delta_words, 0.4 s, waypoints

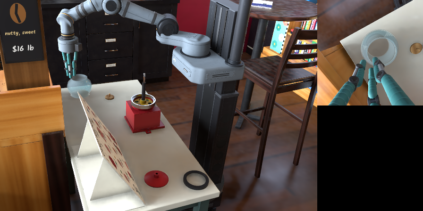R -417 791 1641, 1 100 -1, 80 0 60, 22. Camera 920, 3 50 86, 100 -6 0

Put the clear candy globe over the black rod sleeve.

R left 1 down 19 near 5 cw 1
